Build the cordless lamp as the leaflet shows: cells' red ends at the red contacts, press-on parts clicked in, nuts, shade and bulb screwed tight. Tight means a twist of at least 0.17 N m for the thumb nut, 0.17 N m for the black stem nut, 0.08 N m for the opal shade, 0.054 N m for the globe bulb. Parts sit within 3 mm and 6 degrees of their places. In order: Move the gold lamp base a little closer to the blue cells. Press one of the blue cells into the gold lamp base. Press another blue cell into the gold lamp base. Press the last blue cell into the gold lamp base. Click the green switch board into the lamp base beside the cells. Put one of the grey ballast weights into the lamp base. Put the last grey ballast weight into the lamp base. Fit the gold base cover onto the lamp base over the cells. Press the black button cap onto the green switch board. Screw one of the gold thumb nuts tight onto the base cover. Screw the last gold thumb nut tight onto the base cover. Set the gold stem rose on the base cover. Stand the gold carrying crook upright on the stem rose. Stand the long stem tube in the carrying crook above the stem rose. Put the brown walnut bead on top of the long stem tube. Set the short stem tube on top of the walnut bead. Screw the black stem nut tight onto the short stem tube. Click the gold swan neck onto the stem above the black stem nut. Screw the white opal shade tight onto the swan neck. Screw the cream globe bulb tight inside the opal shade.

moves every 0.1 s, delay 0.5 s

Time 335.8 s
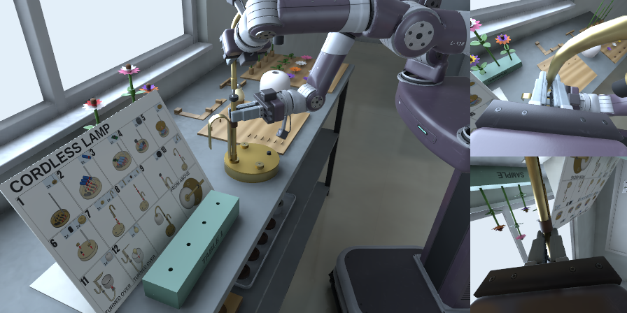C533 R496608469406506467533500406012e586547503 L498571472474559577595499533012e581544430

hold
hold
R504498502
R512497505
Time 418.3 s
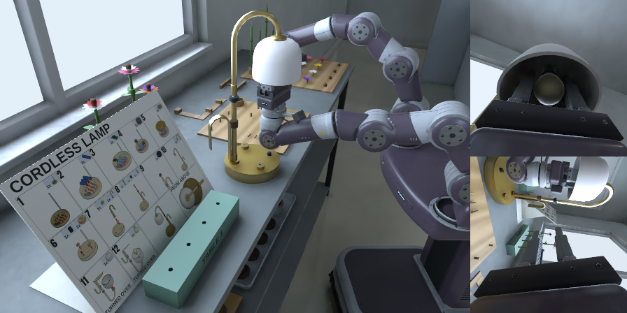C533 R521599534458506410526405482026e602575553 L526570478500400499560500580060e588613455

L502499499501554500500
L503499499501553500500
L503499499500553500500
L503498499500553500500
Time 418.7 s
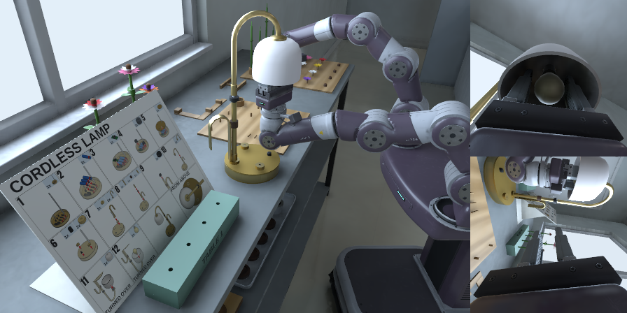C533 R521599534458506410526405482026e602575553 L526570479500400500583500556060e588612455

L502498498501553500500
L502499498501553500500
L502499498500554500500
L502499498500554500500
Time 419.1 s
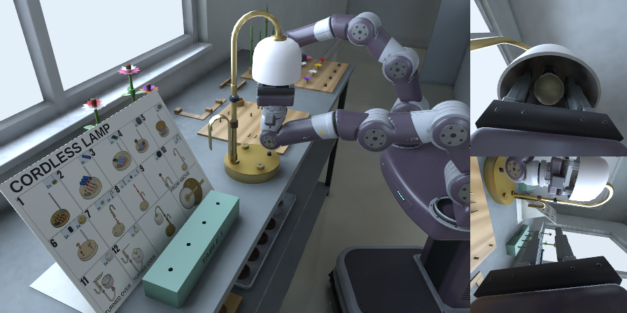C533 R521599534458506410526405482026e602575553 L526570479500400500599500488060e589612455

Re499500500 L502499498500553500500e501504499
Re499499500 L501499498500553500500e502510499
L501499497500553500500
L501499497500553499500
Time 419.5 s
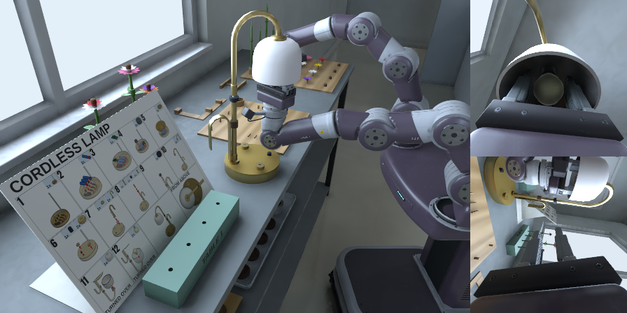C533 R521599534458506410526405482026e602575553 L527570478500400500550500413060e589611455

L500499498500553499500
L500499498501553500500
L500499498501554500500
L500499498500554500500
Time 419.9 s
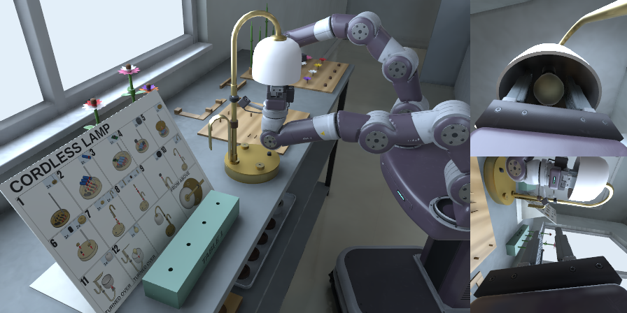C533 R521599534458506410526405482026e602575553 L527570478501400500482500402060e589613454

L500499498500553500500
L500499499501553500500
L500499499501553500500
L500499499500553500500
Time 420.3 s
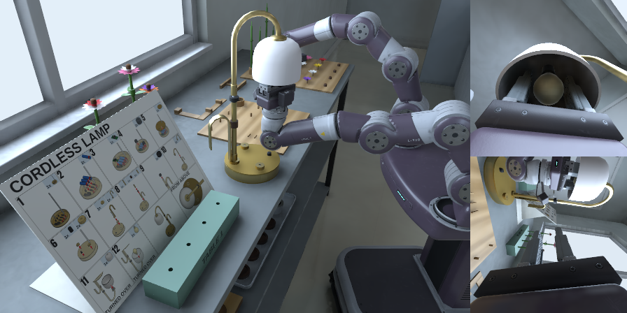C533 R521599534458506410526405482026e602575553 L527570477500400500416500446060e589613454

L500498499500553500500
L500498500501553500500
L501499501501553500500
L501499500500554500500
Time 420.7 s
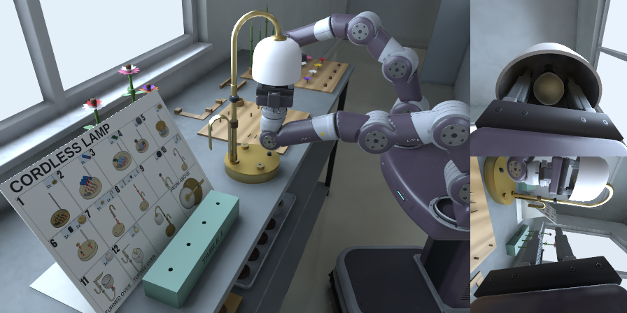C533 R521599534458506410526405482026e602575553 L526570477500400500406500534060e589613454

L501499500500550500500
L501499499500530500500
L501499499500511500481
hold
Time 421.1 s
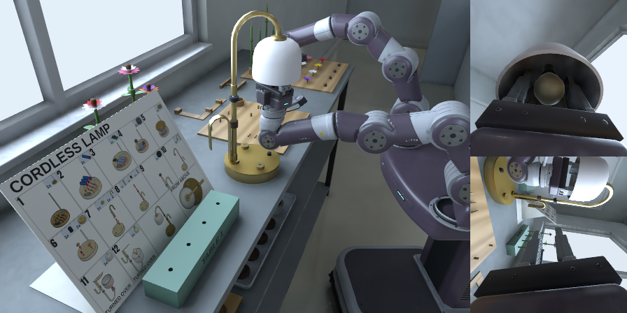C533 R521599534458506410526405482026e602575553 L526570478500400500460500592060e588613454

L501499499501499500500
hold
hold
hold
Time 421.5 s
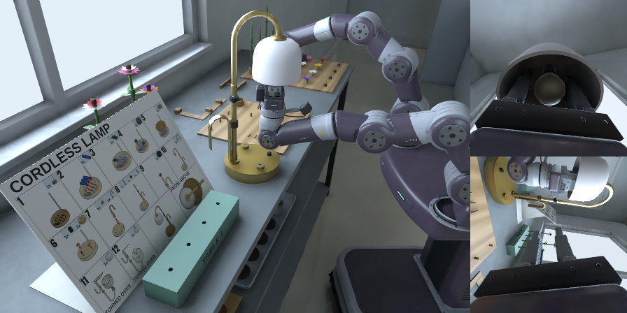C533 R521599534458506410526405482026e602575553 L526570478500400500507500600046e588613454

L501499497500477500500
L501499497500455500500
L502499497500448500500
L502499497500446500500
L502499497500446501500
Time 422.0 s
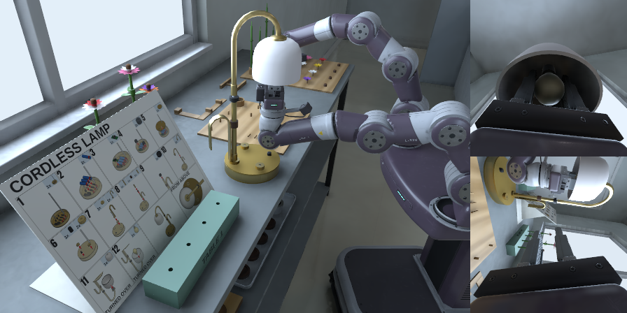C533 R521599534458506410526405482026e602575553 L526570478500400500507500600045e588613454

L502499497500447501500
L503499497500447500500
L503499497500447500500
L503499498500447501500
